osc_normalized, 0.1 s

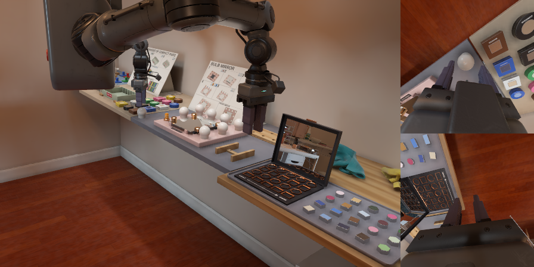R 430 -370 242, 0 0 -100, -95 -32 0, 30. L 271 552 78, 0 0 -100, 42 91 0, 59. Base. Camera -5 -1192 543, 31 89 -33, 95 -31 5

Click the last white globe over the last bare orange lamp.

[0.000, 0.000, 0.000, 0.000, 0.000, 0.000, 0.37, 0.002, -0.011, -0.030, 0.000, 0.000, 0.000, -0.25, 0.000, 0.000, 0.000]
